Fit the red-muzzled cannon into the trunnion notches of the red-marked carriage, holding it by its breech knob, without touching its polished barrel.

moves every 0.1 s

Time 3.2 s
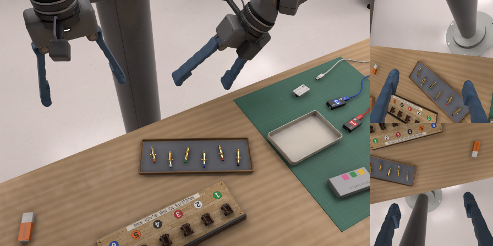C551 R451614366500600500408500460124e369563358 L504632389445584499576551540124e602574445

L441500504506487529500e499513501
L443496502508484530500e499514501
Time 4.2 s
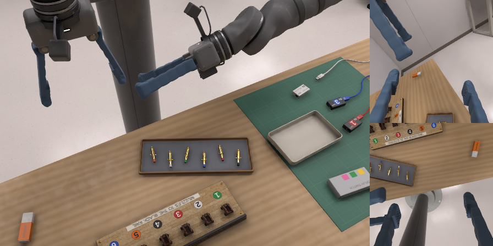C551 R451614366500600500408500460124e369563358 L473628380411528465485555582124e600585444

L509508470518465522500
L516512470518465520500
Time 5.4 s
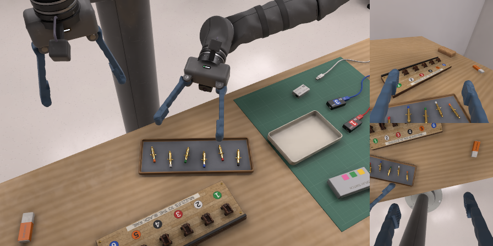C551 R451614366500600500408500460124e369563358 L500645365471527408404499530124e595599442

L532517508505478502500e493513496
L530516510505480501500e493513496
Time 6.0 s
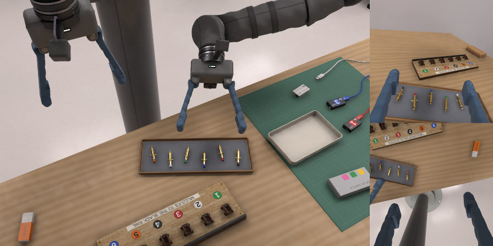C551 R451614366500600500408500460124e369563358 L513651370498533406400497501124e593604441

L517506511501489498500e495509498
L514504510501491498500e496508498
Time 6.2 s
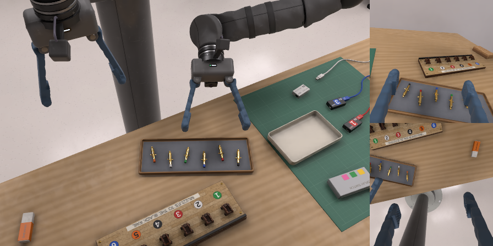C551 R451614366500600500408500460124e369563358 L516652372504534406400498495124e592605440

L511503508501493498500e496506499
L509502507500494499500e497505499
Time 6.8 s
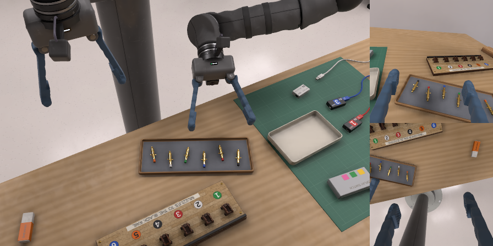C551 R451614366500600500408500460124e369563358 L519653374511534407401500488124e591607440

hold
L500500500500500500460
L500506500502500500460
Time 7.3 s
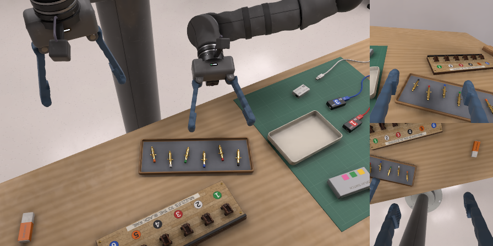C551 R451614366500600500408500460124e369563358 L519655374511536407401500488119e591607440

L499519500507501501460
L500518501507501501460
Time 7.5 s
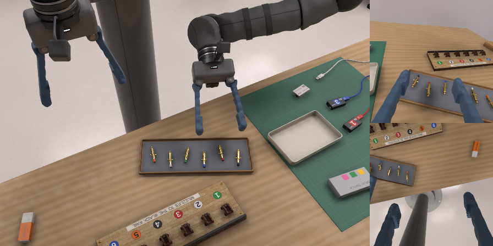C551 R451614366500600500408500460124e369563358 L519658374511540409401500488084e591607440

L500517501507502501460e500494495
L500516501507502501460
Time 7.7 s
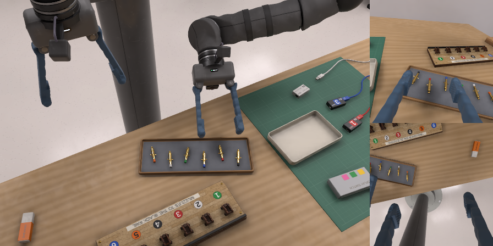C551 R451614366500600500408500460124e369563358 L518661375510543410401500489063e591606440

L499515500506501500460
L499512500505501500460
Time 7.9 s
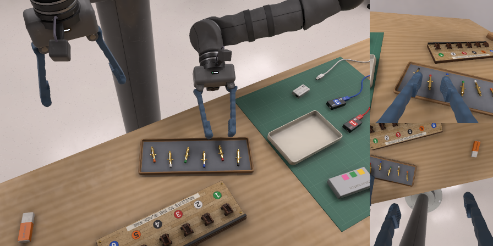C551 R451614366500600500408500460124e369563358 L518663375509546412400500490026e591605439

L499510500504501500474
L500508500
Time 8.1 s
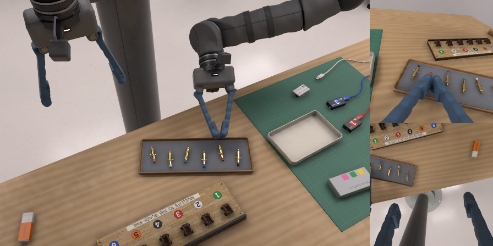C551 R451614366500600500408500460124e369563358 L518665375508548413400500490000e591605438

L500506500502500500500
L500504500502500500500
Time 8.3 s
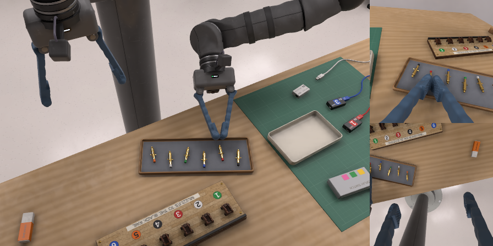C551 R451614366500600500408500460124e369563358 L518666375508549413400500491000e591605438

hold
hold
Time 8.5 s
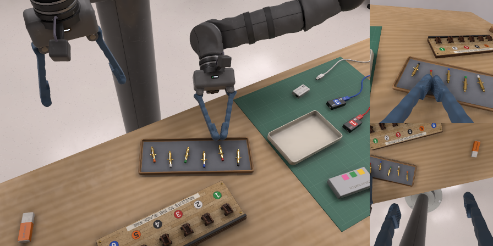C551 R451614366500600500408500460124e369563358 L518666375508550414400500491000e591605438

hold
L500503498
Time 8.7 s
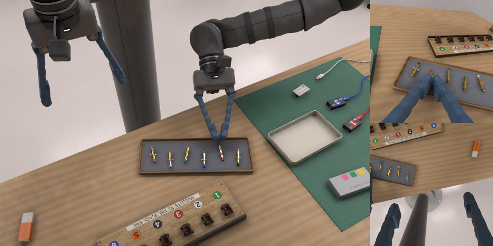C551 R451614366500600500408500460124e369563358 L518666375508550414400500491000e591605438

L500505496
L500507495
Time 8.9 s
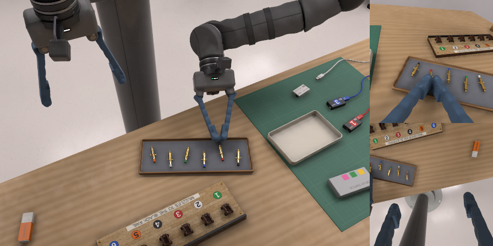C551 R451614366500600500408500460124e369563358 L518667374508550414400500491000e591605438

L500507496
L500506497
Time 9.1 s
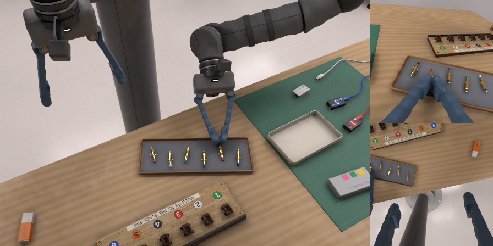C551 R451614366500600500408500460124e369563358 L518669373508550414400500491000e590605437

L500504498
L500503499
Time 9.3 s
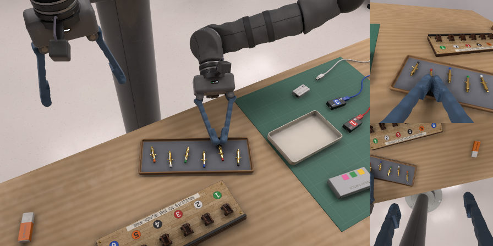C551 R451614366500600500408500460124e369563358 L518669373508550414400500491000e590606437

hold
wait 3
L501499500
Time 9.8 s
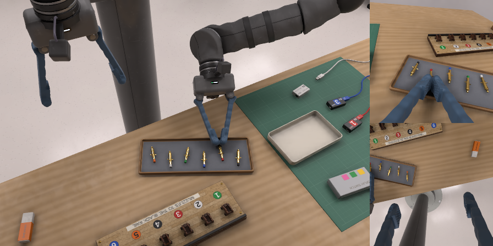C551 R451614366500600500408500460124e369563358 L518669373508550414400500491000e590606437

L501499499
L501499498
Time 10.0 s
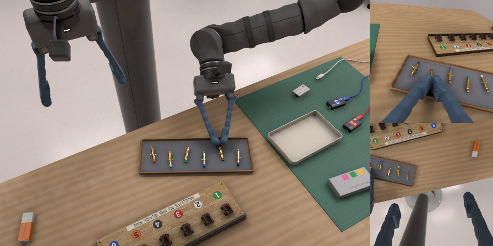C551 R451614366500600500408500460124e369563358 L518669373508550414400500491000e590605437

L501499496
L501500496500501500500
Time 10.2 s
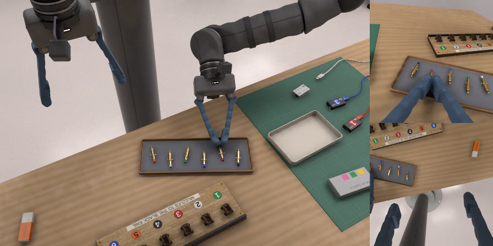C551 R451614366500600500408500460124e369563358 L519669372508550414400500491000e590605437

L501500495500502500500
L501500494
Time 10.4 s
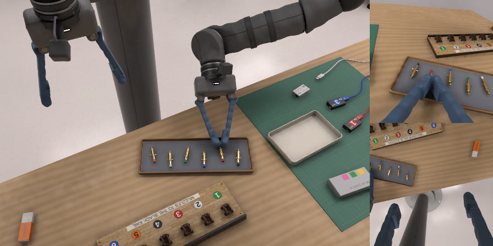C551 R451614366500600500408500460124e369563358 L519669371507550414400500492000e591604437

L501500493500503500500
L502500493
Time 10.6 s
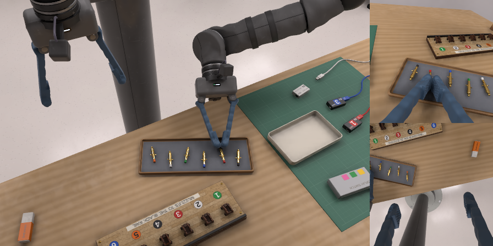C551 R451614366500600500408500460124e369563358 L519669370506550414400500493000e591603436

L502500493500503500500
L502500493e502490496
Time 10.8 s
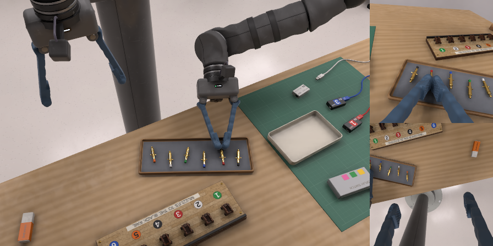C551 R451614366500600500408500460124e369563358 L519669369505550414400500495000e591602436

L501500493500503500500
L501500493
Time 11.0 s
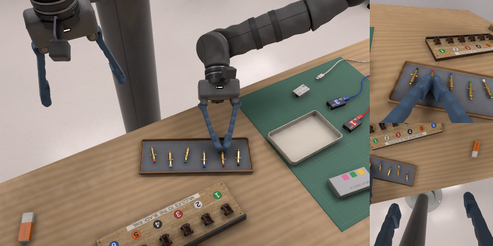C551 R451614366500600500408500460124e369563358 L519669368504550414400500496000e592601435

L501500494500503500500
L501500495
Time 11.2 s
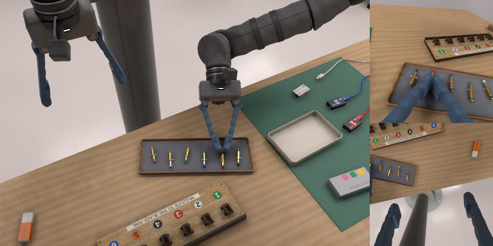C551 R451614366500600500408500460124e369563358 L520669367502550413400500498000e592599435

L501500496
hold
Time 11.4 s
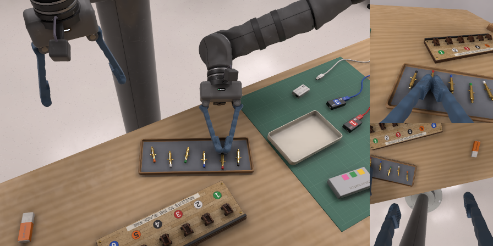C551 R451614366500600500408500460124e369563358 L520669367502550413400500498000e592599435

hold
hold
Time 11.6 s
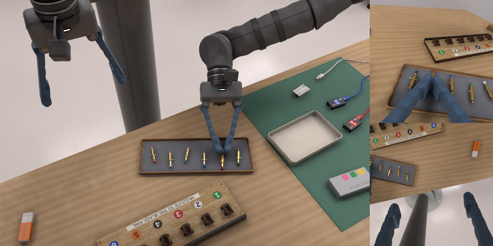C551 R451614366500600500408500460124e369563358 L520669366502550413400500498000e592598435

hold
L500499500
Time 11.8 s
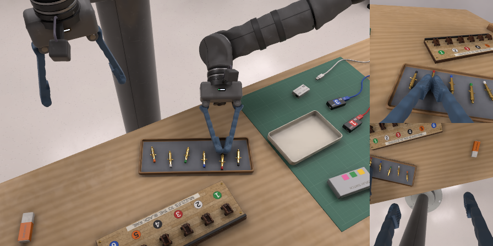C551 R451614366500600500408500460124e369563358 L520669366502550413400500498000e592598435

L500497500
L500497499
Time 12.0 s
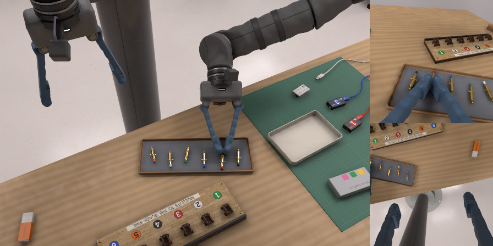C551 R451614366500600500408500460124e369563358 L520669366502550413400500498000e592598435

L500498498
hold
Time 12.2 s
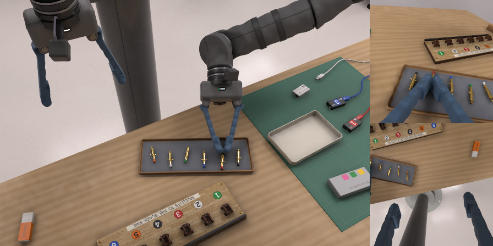C551 R451614366500600500408500460124e369563358 L520668366502550414400500498000e592598435

hold
L500501499
L500502500
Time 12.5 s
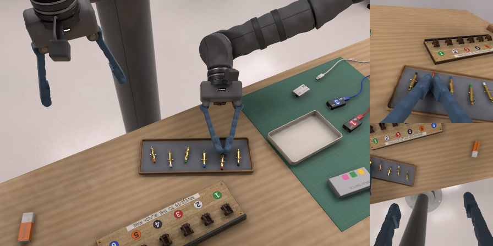C551 R451614366500600500408500460124e369563358 L520668366502550414400500498000e592598435

L500502500
L500502500
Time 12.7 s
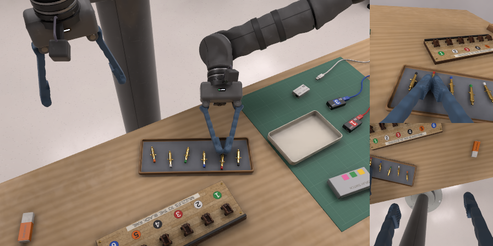C551 R451614366500600500408500460124e369563358 L520669366502550413400500498000e592598435

hold
hold
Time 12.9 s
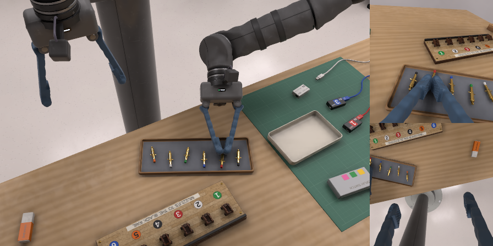C551 R451614366500600500408500460124e369563358 L520669366502550413400500498000e592598435

hold
hold
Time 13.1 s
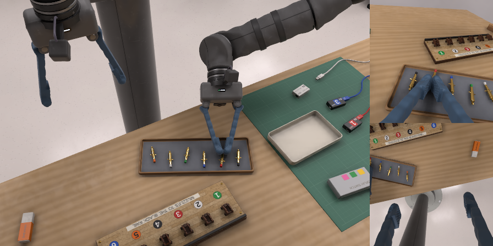C551 R451614366500600500408500460124e369563358 L520669366502550413400500498000e592598435

hold
L500500499
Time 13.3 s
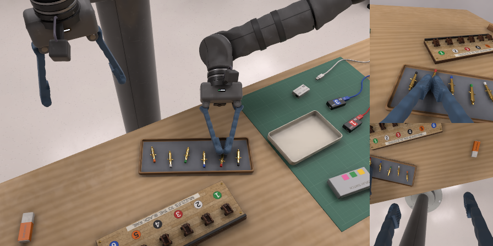C551 R451614366500600500408500460124e369563358 L520669366502550413400500498000e592598435

L500500497
L499500496
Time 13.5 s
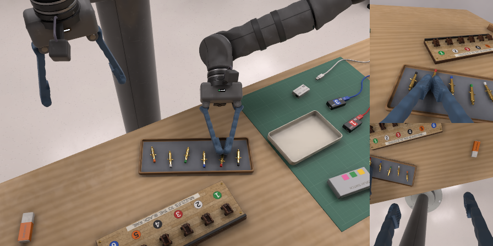C551 R451614366500600500408500460124e369563358 L520669366502550413400500498000e592598435

L499500495
L499500495
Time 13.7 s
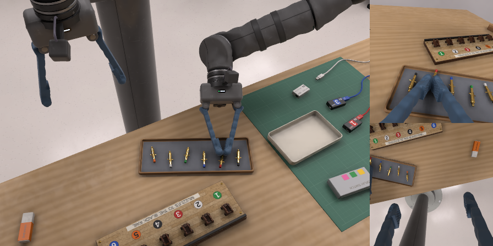C551 R451614366500600500408500460124e369563358 L520669365502550414400500498000e592598434

L499500495
L499500495
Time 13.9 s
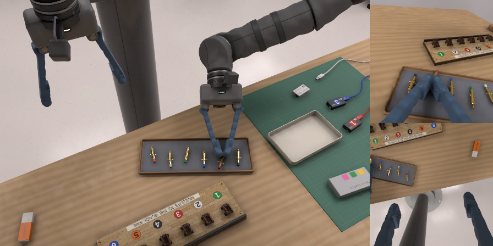C551 R451614366500600500408500460124e369563358 L520669364502550414400500498000e592598434

hold
hold
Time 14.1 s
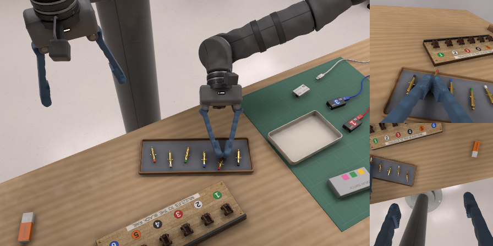C551 R451614366500600500408500460124e369563358 L519669363502550414400500498000e591598433

L500500501
L501500503
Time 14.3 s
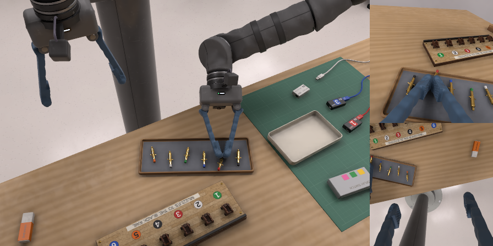C551 R451614366500600500408500460124e369563358 L519669363502550413400500498000e591598433

L501500504
L501500504
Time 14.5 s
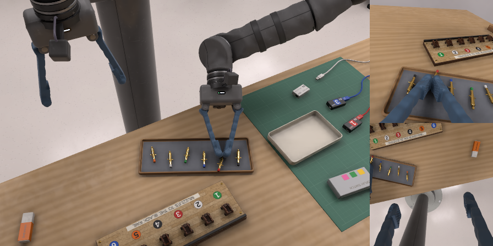C551 R451614366500600500408500460124e369563358 L520669364502550414400500498000e592598434

L497500503
L494500503
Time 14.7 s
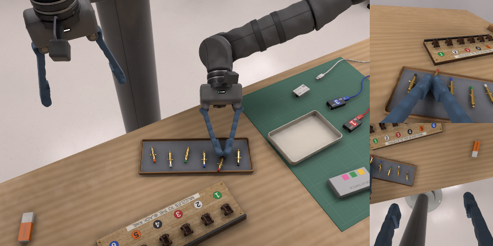C551 R451614366500600500408500460124e369563358 L520669365502550413400500498000e592598434

L493500502
hold
